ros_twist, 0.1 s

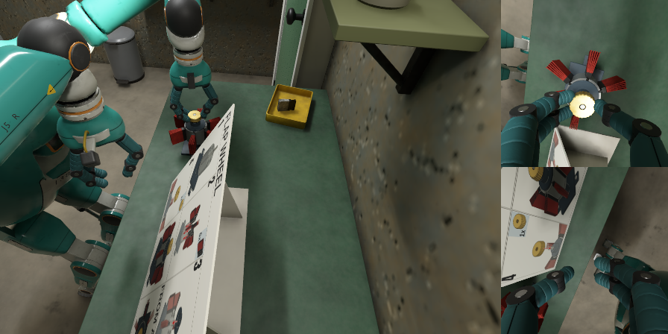R 381 -143 170, -1 0 -100, -87 -48 1, 26, tips 0 -22 145, 12 21 146, -12 21 147. L 461 111 116, 1 -1 -100, 96 30 1, 23, tips 0 20 145, 12 -20 146, -12 -21 146. Base. Camera 644 -435 591, -4 64 -77, 99 13 6

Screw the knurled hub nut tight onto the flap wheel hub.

right_twist: {linear: {x: 0.000, y: 0.000, z: 0.000}, angular: {x: 0.00, y: 0.00, z: 0.00}}
right_gripper: {position: 0.026}
right_thumb: {thumb_x: 0.000, thumb_y: 0.000, thumb_z: 0.000}
right_index: {index_x: 0.000, index_y: 0.000, index_z: 0.000}
right_middle: {middle_x: 0.000, middle_y: 0.000, middle_z: 0.000}
left_twist: {linear: {x: -0.003, y: -0.003, z: -0.001}, angular: {x: 0.03, y: -0.02, z: -1.98}}
left_gripper: {position: 0.008}
left_thumb: {thumb_x: 0.000, thumb_y: 0.000, thumb_z: 0.000}
left_index: {index_x: 0.000, index_y: 0.000, index_z: 0.000}
left_middle: {middle_x: 0.000, middle_y: 0.000, middle_z: 0.000}
cmd_vel: {linear: {x: 0.000, y: 0.000}, angular: {z: 0.00}}
